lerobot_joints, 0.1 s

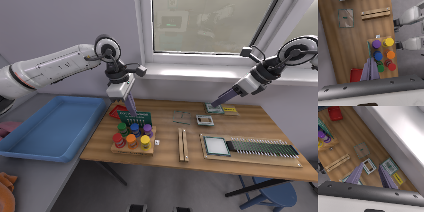R joints 125 58 -124 103 -70 59 -7, 525 -249 171, 30 30 -91, 70 -71 0, 59. L joints 89 37 -78 100 -85 96 -29, 459 129 143, -1 -11 -99, -100 5 0, 1. Torso joints 276. Base. Camera 152 4 489, 72 3 -70, 5 -100 0
{"right_j1.pos": 125.2, "right_j2.pos": 58.1, "right_j3.pos": -123.8, "right_j4.pos": 102.8, "right_j5.pos": -70.2, "right_j6.pos": 58.7, "right_j7.pos": -7.0, "right_grip.pos": 46, "left_j1.pos": 89.0, "left_j2.pos": 36.8, "left_j3.pos": -78.1, "left_j4.pos": 99.8, "left_j5.pos": -85.5, "left_j6.pos": 95.7, "left_j7.pos": -29.1, "left_grip.pos": 1, "t1.pos": 276.4, "forward.pos": 0.0, "left.pos": 0.0, "turn_left.pos": 0.0}

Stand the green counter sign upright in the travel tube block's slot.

{"right_j1.pos": 125.2, "right_j2.pos": 58.0, "right_j3.pos": -123.8, "right_j4.pos": 102.8, "right_j5.pos": -70.2, "right_j6.pos": 58.7, "right_j7.pos": -7.0, "right_grip.pos": 46, "left_j1.pos": 89.2, "left_j2.pos": 35.8, "left_j3.pos": -78.7, "left_j4.pos": 99.5, "left_j5.pos": -86.1, "left_j6.pos": 96.3, "left_j7.pos": -28.3, "left_grip.pos": 0, "t1.pos": 276.4, "forward.pos": 0.0, "left.pos": 0.1, "turn_left.pos": 0.0}
